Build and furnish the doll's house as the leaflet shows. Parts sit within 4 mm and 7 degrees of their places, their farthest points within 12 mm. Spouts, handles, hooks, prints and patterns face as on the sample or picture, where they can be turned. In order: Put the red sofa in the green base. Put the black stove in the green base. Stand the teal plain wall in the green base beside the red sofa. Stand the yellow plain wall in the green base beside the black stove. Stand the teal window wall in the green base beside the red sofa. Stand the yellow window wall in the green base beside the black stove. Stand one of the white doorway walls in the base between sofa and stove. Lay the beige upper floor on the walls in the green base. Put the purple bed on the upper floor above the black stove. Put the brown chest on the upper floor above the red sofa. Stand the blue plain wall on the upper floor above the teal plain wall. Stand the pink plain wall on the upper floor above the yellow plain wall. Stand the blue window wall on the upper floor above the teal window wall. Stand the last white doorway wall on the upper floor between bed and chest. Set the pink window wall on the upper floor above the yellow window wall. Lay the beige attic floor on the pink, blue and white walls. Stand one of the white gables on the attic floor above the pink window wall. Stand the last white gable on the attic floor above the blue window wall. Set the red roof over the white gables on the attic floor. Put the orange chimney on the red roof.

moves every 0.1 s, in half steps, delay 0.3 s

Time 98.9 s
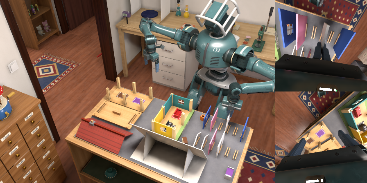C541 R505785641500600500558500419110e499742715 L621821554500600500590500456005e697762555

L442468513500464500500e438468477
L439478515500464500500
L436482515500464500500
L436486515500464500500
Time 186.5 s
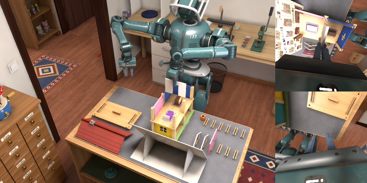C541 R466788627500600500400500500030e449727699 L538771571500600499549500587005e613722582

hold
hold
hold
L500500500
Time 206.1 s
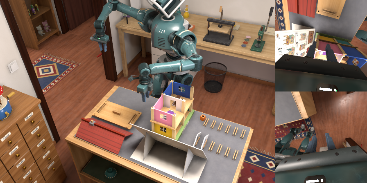C541 R416788710500600500413500550030e437727781 L492786561500600499550501587032e567737579

L427552552
L430560550
L433564547
L436568545
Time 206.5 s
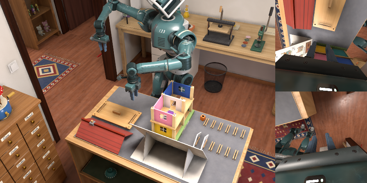C541 R416788710500600500413500550030e437727781 L474794573501600499550500587032e551735580

L439572543
L441574541
L441576541
L443576537
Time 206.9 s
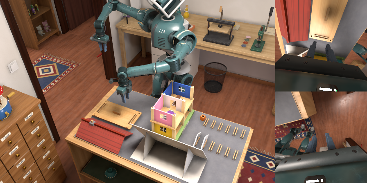C541 R416788710500600500413500550030e437727781 L460809584501600499550500587032e536740583

L445578536
L454574532
L465566523
L478552514
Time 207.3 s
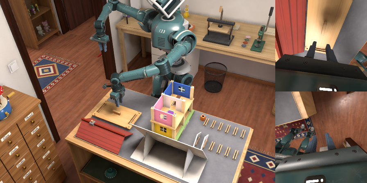C541 R416788710500600500413500550030e437727781 L447826593501600500550500586032e522749590

L490538507
L497524502
hold
hold
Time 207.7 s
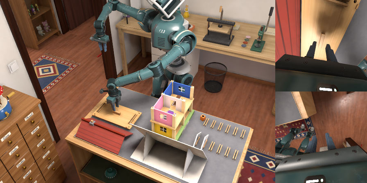C541 R416788710500600500413500550030e437727781 L441839597500600500550500586032e512758598

hold
hold
L502508499500498500500
L502518499
L500530500
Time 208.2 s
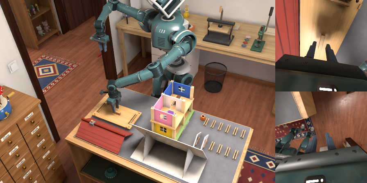C541 R416788710500600500413500550030e437727781 L441841598500600499550501586032e511760598

L500536500
L500532500
L500520500
L500510500
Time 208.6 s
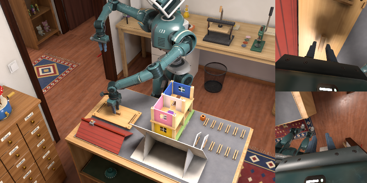C541 R416788710500600500413500550030e437727781 L441846598500600500550500587032e511762599

hold
hold
L500500500500500500474
hold
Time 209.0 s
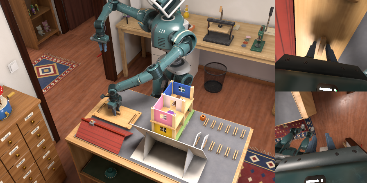C541 R416788710500600500413500550030e437727781 L441850597500600499550500587032e510765601

hold
hold
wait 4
L500500500
hold
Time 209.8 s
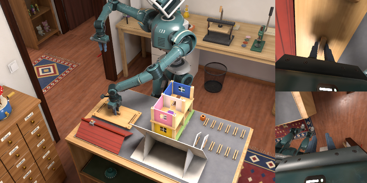C541 R416788710500600500413500550030e437727781 L441850597500600500550500587016e510765601

L500498500
L500488500
L500474500
L500454500500498500500
L501438502500494500500
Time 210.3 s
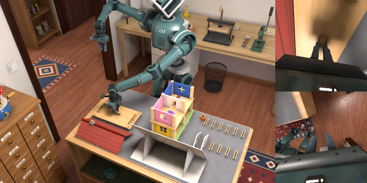C541 R416788710500600500413500550030e437727781 L441850598500600499550500587014e510765601

L501422502500484500500e508450484
L500418503500474500500e510446487
L501424502500468500500
L501432502500466500500
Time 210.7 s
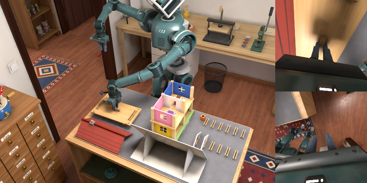C541 R416788710500600500413500550030e437727781 L441839598500600499546501589014e512760598

L501438502500466500500
L501438502500466500500
L502438503500466500500
L502438503501464502500
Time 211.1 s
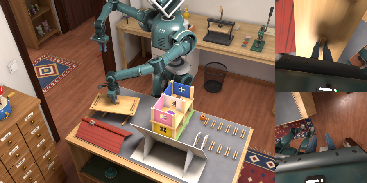C541 R416788710500600500413500550030e437727781 L441823598500600499523501597014e514750596

L502438503500466500500
L504438502500466500500
L506438505500466500500
L512440506502466499500
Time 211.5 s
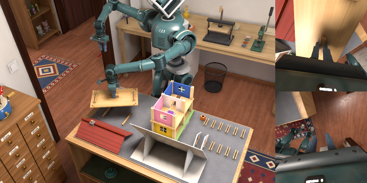C541 R416788710500600500413500550030e437727781 L441810598499600499496501600014e516743594

L520444513502466499500
L527448520500466500500
L536446528500470500500e533458491
L540444530500476500500
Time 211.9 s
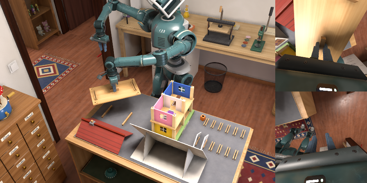C541 R416788710500600500413500550030e437727781 L443797599500600499470501595014e518736594

L532456523499486498500
L521474514
L509488506
hold
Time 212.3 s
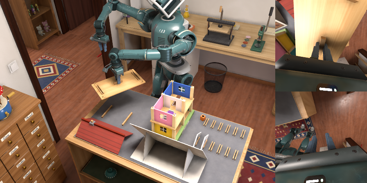C541 R416788710500600500413500550030e437727781 L451786605500600499451501587014e525728592

hold
hold
B499502500
B495507500
B490515500
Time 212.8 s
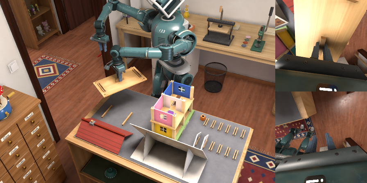C541 R416788710500600500413500550030e437727781 L453783606500600499450501587014e527726592

B486523501
B483528501
B481531500
B480531500
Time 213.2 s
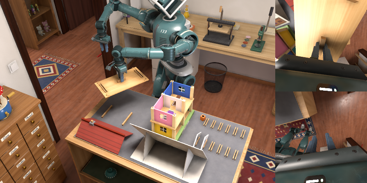C541 R420788708500600500413500550030e440727780 L457783604501600499451502587014e530726590

B480530501
B483527501
B487522500
B491514500
